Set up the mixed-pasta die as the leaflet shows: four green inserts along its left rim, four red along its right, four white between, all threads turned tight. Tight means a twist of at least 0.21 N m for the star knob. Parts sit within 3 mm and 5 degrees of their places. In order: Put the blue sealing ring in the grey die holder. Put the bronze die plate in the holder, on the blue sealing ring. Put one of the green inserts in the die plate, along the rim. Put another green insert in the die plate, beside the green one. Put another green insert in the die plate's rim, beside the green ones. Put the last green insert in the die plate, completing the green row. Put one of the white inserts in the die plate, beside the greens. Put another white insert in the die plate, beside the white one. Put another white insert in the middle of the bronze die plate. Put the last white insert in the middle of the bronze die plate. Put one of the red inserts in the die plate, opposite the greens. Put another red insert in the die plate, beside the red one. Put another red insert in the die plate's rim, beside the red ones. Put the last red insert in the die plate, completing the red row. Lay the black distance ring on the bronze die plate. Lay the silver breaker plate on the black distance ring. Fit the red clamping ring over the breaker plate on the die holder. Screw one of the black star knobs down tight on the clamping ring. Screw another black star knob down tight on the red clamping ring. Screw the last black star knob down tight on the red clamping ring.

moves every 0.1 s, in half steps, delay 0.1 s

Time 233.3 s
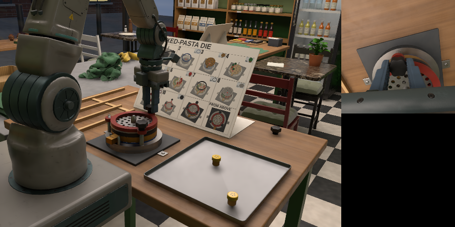C520 R485586482500600500551500414028e456462431

R502500498500618500500
R502500498500618500500
R502500498500618500500
R502500498500618500500
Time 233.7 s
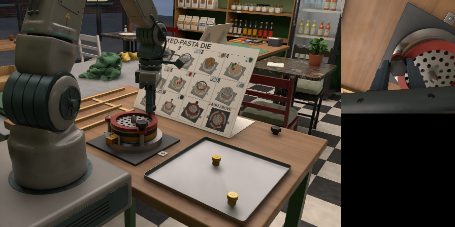C520 R485586482500600500466500406028e451463434

R504500498500618500500
R504500498500620500500
R504498498502620500500
R504498498502618500500
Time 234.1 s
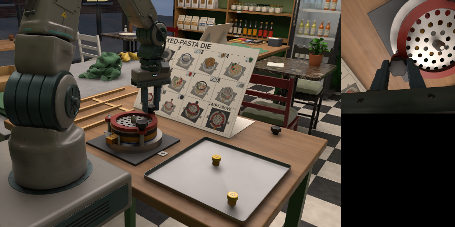C520 R485586482500600500406500466028e447463436

R504498498500618498500
R502498500500614498500
R504498502500604500500
R504500502502568500500
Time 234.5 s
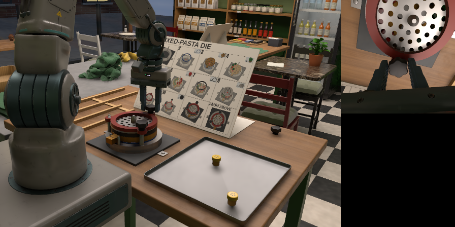C520 R485586481499600499411500545032e442465439

R504500500502528498500
hold
hold
R504500500498500500512
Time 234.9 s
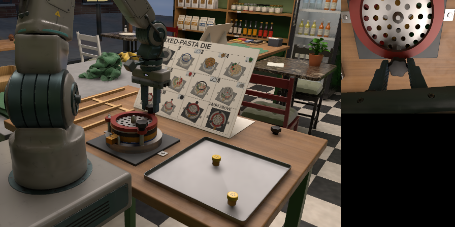C520 R485586481500600500417500555030e441465440

hold
R502500500500500500500
hold
hold
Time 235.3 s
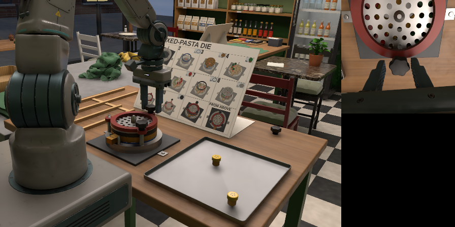C520 R485586481500600500417500556042e441465440

hold
hold
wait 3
R500478498
R506456498500494500500
